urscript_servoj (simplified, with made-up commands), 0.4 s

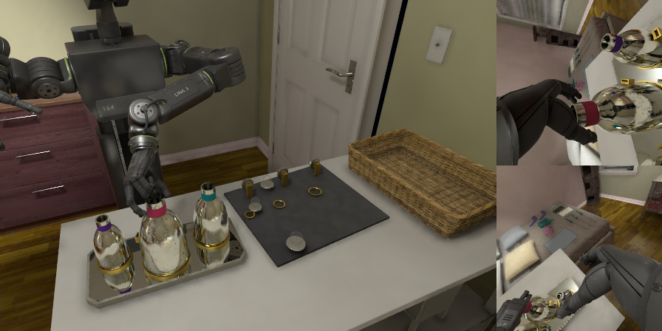R joints 152 80 -120 136 -99 80 -38, 443 -268 376, 55 57 -61, 44 -82 -37, 81, tips 13 -10 103, 18 89 104, 3 90 105, -11 90 102, -24 88 86. L joints 100 13 -104 90 50 -56 24, 606 -58 206, 52 31 -79, -50 86 0, 64, tips 12 -1 105, 20 -78 105, 5 -78 105, -9 -34 55, -18 -32 50. Torso joints 704. Base. Camera 1203 -150 673, -73 41 -55, 49 87 0
right: servoj([2.6495, 1.4031, -2.0926, 2.3798, -1.7314, 1.4024, -0.6562])
right: rq_move(0)
right: set_thumb([0.013, -0.010, 0.103])
right: set_index([0.018, 0.089, 0.104])
right: set_middle([0.003, 0.090, 0.105])
right: set_ring([-0.011, 0.090, 0.102])
right: set_little([-0.024, 0.088, 0.086])
left: servoj([1.7388, 0.2184, -1.8074, 1.5761, 0.8674, -0.9751, 0.4144])
left: rq_move(53)
left: set_thumb([0.012, -0.001, 0.105])
left: set_index([0.020, -0.078, 0.105])
left: set_middle([0.005, -0.078, 0.105])
left: set_ring([-0.009, -0.034, 0.055])
left: set_little([-0.018, -0.032, 0.050])
set_torso([0.704])
set_base([0.000, 0.000, 0.0000])

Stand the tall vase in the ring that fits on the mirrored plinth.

left: rq_move(147)
left: set_thumb([0.013, -0.015, 0.105])
left: set_index([0.020, -0.059, 0.105])
left: set_middle([0.005, -0.060, 0.105])
left: set_little([-0.018, -0.033, 0.049])
set_base([0.000, 0.000, -0.0001])
